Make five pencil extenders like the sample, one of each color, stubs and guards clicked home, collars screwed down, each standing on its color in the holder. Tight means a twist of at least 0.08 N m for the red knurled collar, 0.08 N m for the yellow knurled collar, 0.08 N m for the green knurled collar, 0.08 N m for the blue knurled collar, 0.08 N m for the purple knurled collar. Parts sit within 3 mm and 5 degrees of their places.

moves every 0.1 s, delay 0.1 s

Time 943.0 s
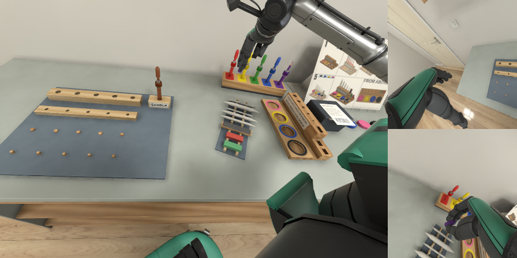C549 R551558379495600502527500596005t515537624i524557625m506557626r490543556l478542551e607531295 L384483274501600500575499434096t515512623i521394624m504394625r487393622l472396602e390494200 E468539

R551493525500506500500
R551493525500506500500
R551493526501506499500
R551493526501506499500
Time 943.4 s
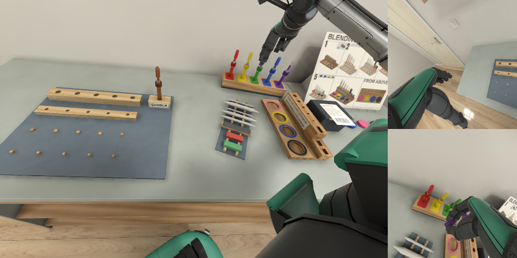C549 R573555390495600502535500594005t515537624i524557625m506557626r490543556l478542551e608531293 L384483274500600500575500434096t515512623i521394624m504394625r487393622l472396602e390494200 E468539

R551494526501506500500
R551494526501507500500
R550495526501506499500
R550497526501506499500
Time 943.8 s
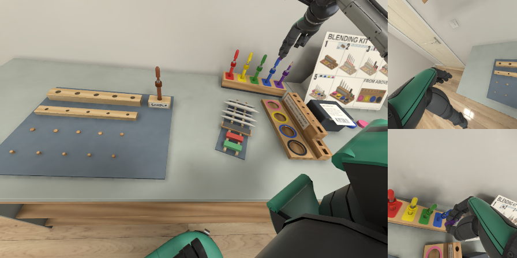C549 R595553401495600502543500590005t515537624i524557625m506557626r490543556l478542551e605531297 L384483274500600500575500434096t515512623i521394624m504394625r487393622l472396602e390494200 E468539

R545500523501506499500t500510497m500494497
R534504517501506499500
R520504511501505499500e492496509 Le501500500
R508502505
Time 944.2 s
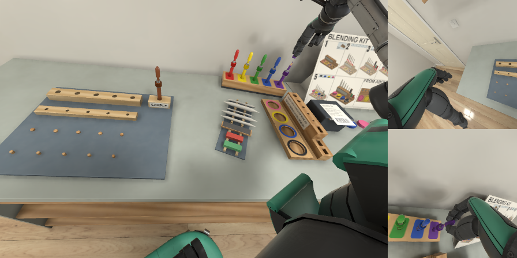C549 R610554408495600503550500587005t515537625i524557625m507557625r490543556l478542551e600530303 L384483274500600500575500434096t515512623i521394624m504394625r487393622l472396602e390494200 E468539

hold
hold
hold
hold
R500503500500501497500t501512496i499494498
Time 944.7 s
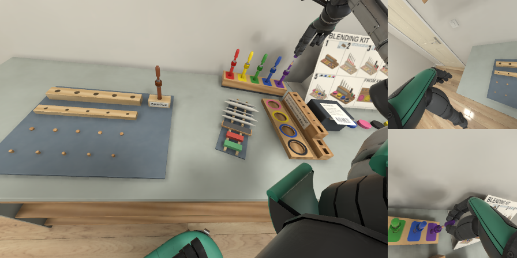C549 R610553408496600504551499586005t515537625i524557625m507557625r490543556l478542551e600529303 L384482274500600500575500434096t515512623i521394624m504394625r487393622l472396602e391494200 E468539

R499507500501501495500t501515494i498492497m499492496
R499511499501500496500t501516494
R500512499
R500514500t501515495
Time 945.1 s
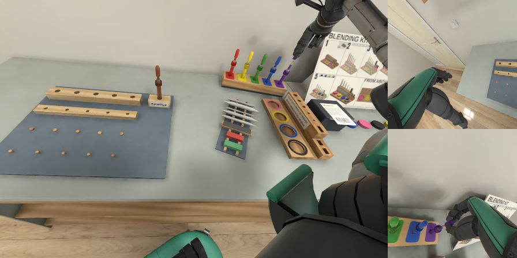C549 R611557408501600504551496586004t515537624i524557625m506556625r490543556l478542551e602530301 L384482274500600500575499434096t515512623i521394624m504394625r487393622l472396602e391494200 E468539

R500515500
R500513500
R500510500
R500507500
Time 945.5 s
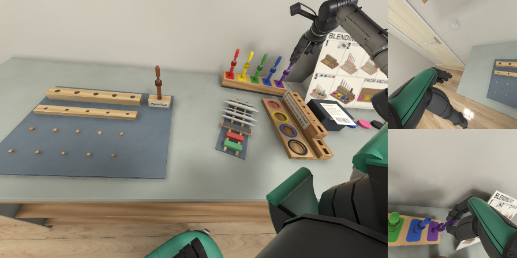C549 R610562408501600504551496586005t515537624i523557625m506556625r490543556l478542551e602531301 L384482274500600500575499434096t515512623i521394624m504394625r487393622l472396602e391494200 E468539

R500506500
R500506500
R500508500
hold
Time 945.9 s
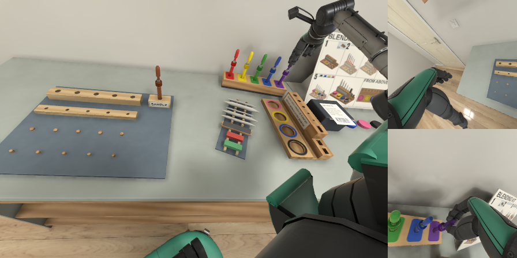C549 R610564409501600505551495586004t515537624i523556625m506556625r490543556l478542551e603531301 L384483274501600500575500434096t515512623i521394624m504394625r487393622l472396602e391494201 E468539

hold
hold
R501503501t500511496i499494498m500495498
R501500501t500504499i500498499m500498499
R501497501t500499500i500501500m500501500
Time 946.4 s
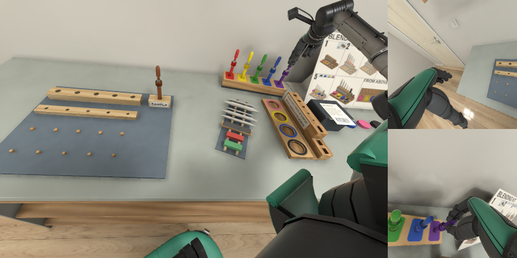C549 R610564408501600505551495586005t515537624i524556625m506556625r490543556l478542551e602531301 L384483274501600500575499434096t515512623i521394624m504394625r487393622l472396602e391494201 E468539

R501494500t500499500i500502500m500501500
R500489500t500498500i500502500m500502500
R499483498t500498500i500502500m500502500
R498472489t500494500i500506500m500506500r500499501l500499501
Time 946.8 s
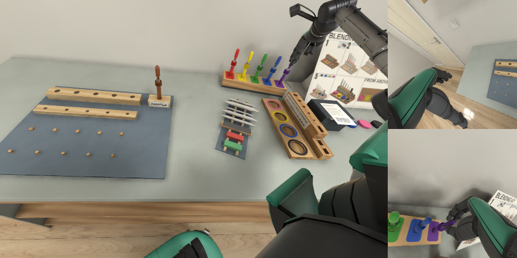C549 R610561408501600504551496586009t515534625i524559625m506558625r490543556l478542551e602531301 L384482274500600500575499434096t515512623i521394624m504394625r487393622l472396602e391494200 E468539

R497462478t500489500i500511500m500511500r500497503
R497459467t500485500i500516500m500515500r500498506l501498505
R496464459t500485500i500516500m500516500l501499504
R495472453i500510500r500500503
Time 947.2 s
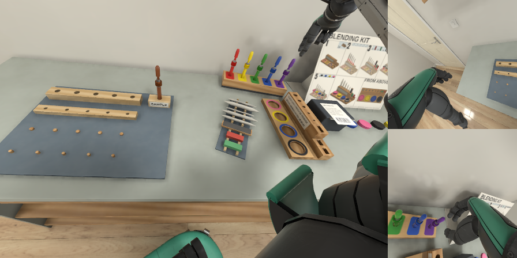C549 R609546398501600505551495586035t515522625i524572625m506571625r490540560l478540554e608530294 L384482274500600500575499434096t515512623i521394624m504394625r487393622l472396602e391494200 E468539

R495479455499500501500t500494500r500500502l501499503
R497488470r500500502
Rr500500502l500499503
R499500499r500500502l500500502
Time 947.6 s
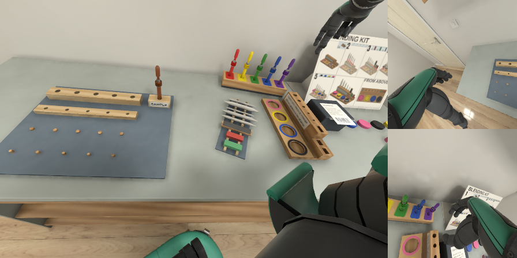C549 R607538383501600505551495586050t515514625i524579625m506579625r490540563l479539557e612531286 L384482274500600500575500434096t515512623i521394624m504394625r487393622l472396602e391494201 E468539

Rr500500502
Rr500500502
Rl500500501
hold
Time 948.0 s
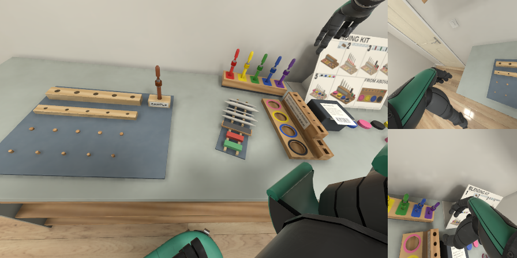C549 R607539383500600504551496586051t515514625i524579625m506580625r490540566l479539559e612531286 L384482274500600500575499434096t515512623i521394624m504394625r487393622l472396602e391494200 E468539

hold
hold
hold
hold
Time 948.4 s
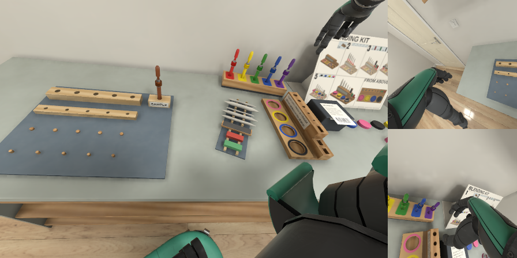C549 R607539383500600504551496586051t515514625i524579625m506580625r490540566l478539560e612531286 L384482274500600500575499434096t515512623i521394624m504394625r487393622l472396602e391494200 E468539

hold
hold
hold
hold
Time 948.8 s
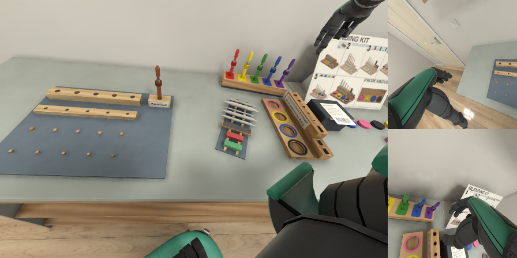C549 R607539383500600504551496586051t515514625i524579625m506580625r490540566l478539560e612531286 L384482274500600500575499434096t515512623i521394624m504394625r487393622l472396602e391494200 E468539

done
